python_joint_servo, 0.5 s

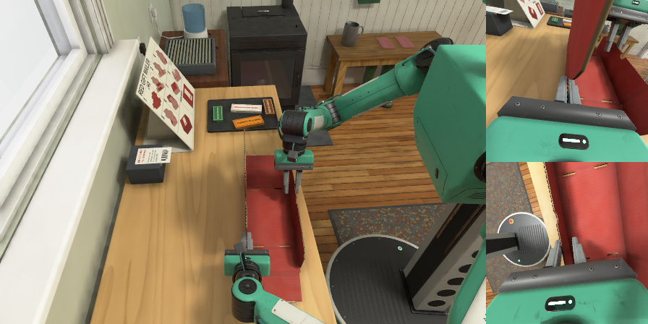R joints 42 18 -48 112 59 -101 155, 509 8 67, -2 38 -93, 100 5 0, 22. L joints 49 50 -63 85 139 -54 90, 636 180 52, 7 -95 -31, -100 -7 -2, 3. Torso joints 661. Base. Camera 604 674 836, 6 -71 -70, -100 -7 -1
right.servo_j([0.738, 0.307, -0.841, 1.950, 1.032, -1.766, 2.709])
right.gripper.move(0.022)
left.servo_j([0.852, 0.875, -1.102, 1.483, 2.426, -0.947, 1.579])
left.gripper.move(0.003)
torso.move(0.661)
base.move(0.000, 0.000, 0.000)

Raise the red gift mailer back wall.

right.servo_j([0.743, 0.304, -0.823, 1.882, 0.974, -1.660, 2.620])
left.servo_j([0.855, 0.874, -1.105, 1.482, 2.420, -0.952, 1.578])
left.gripper.move(0.000)
